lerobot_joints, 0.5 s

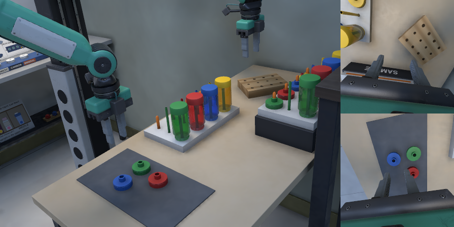R joints 72 53 -116 99 -112 53 -119, 493 -327 158, 1 0 -100, 8 100 0, 32. L joints 30 40 -45 92 48 -90 30, 559 297 197, 0 1 -100, 8 100 1, 60. Torso joints 925. Base. Camera 1153 -837 626, -60 66 -46, 78 62 -11
{"right_j1.pos": 71.6, "right_j2.pos": 52.8, "right_j3.pos": -115.8, "right_j4.pos": 99.1, "right_j5.pos": -111.8, "right_j6.pos": 52.9, "right_j7.pos": -118.9, "right_grip.pos": 29, "left_j1.pos": 30.3, "left_j2.pos": 39.6, "left_j3.pos": -44.5, "left_j4.pos": 92.5, "left_j5.pos": 47.9, "left_j6.pos": -90.3, "left_j7.pos": 30.0, "left_grip.pos": 54, "t1.pos": 925.3, "forward.pos": 0.0, "left.pos": 0.0, "turn_left.pos": 0.0}

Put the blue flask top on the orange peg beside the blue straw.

{"right_j1.pos": 63.6, "right_j2.pos": 46.9, "right_j3.pos": -117.5, "right_j4.pos": 85.0, "right_j5.pos": -111.5, "right_j6.pos": 43.3, "right_j7.pos": -122.9, "right_grip.pos": 29, "left_j1.pos": 30.3, "left_j2.pos": 39.6, "left_j3.pos": -44.5, "left_j4.pos": 92.6, "left_j5.pos": 47.9, "left_j6.pos": -90.4, "left_j7.pos": 30.1, "left_grip.pos": 54, "t1.pos": 925.0, "forward.pos": 0.0, "left.pos": -0.1, "turn_left.pos": 0.0}
